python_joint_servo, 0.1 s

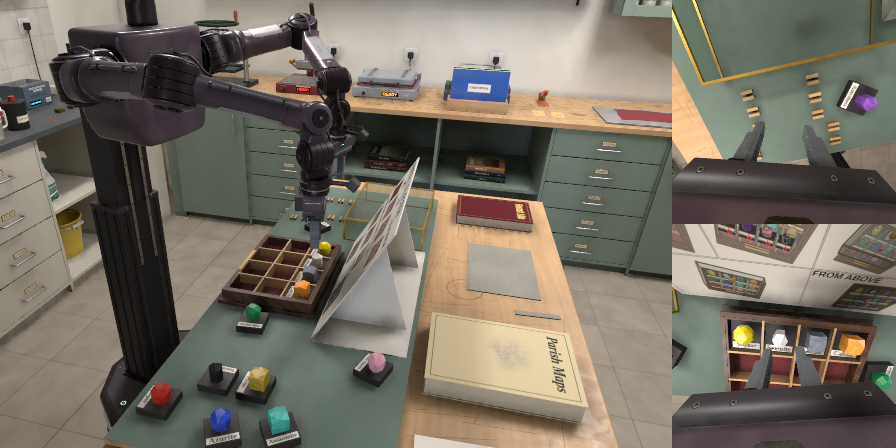R joints 97 13 -115 70 -70 14 127, 567 -76 116, 1 0 -100, 36 -93 0, 30. L joints 110 56 -126 108 -68 5 -50, 451 291 122, 0 0 -100, -15 -99 0, 50. Torso joints 818. Base. Camera 1021 -993 673, -36 82 -45, 91 41 2
right.servo_j([1.699, 0.223, -2.007, 1.222, -1.218, 0.245, 2.221])
right.gripper.move(0.030)
left.servo_j([1.926, 0.980, -2.202, 1.878, -1.195, 0.084, -0.867])
left.gripper.move(0.050)
torso.move(0.818)
base.move(0.000, 0.000, 0.000)

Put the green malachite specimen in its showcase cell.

right.servo_j([1.769, 0.332, -2.062, 1.334, -1.189, 0.282, 1.936])
right.gripper.move(0.050)
left.servo_j([1.928, 0.978, -2.200, 1.878, -1.197, 0.085, -0.864])
